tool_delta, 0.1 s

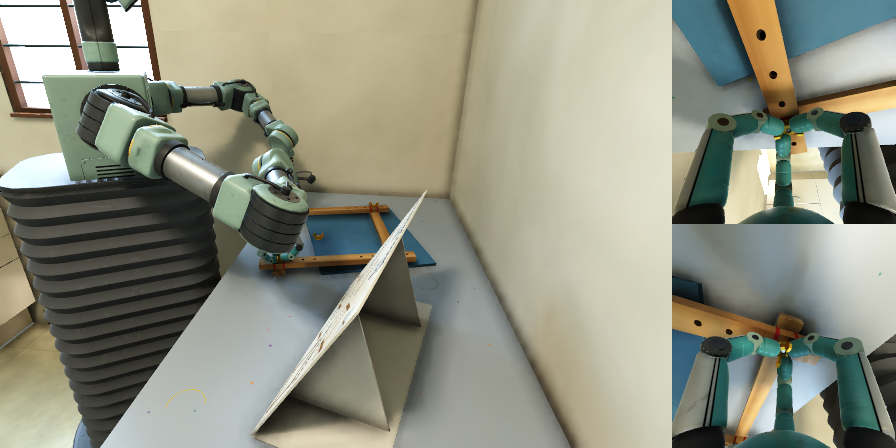R -139 469 830, 0 100 0, -100 0 9, 10, tips 0 -14 132, 10 7 132, -11 7 132. L -160 472 1173, 0 100 1, 35 0 -94, 10, tips 0 15 131, 8 -4 130, -12 -8 132. Base. Camera 500, 1 41 91, 100 -1 0

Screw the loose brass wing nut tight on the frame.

R499500500500500576490t500506497i492494494m505494495 L500500500500500500490t501492495i491496495m509515489 B500500500
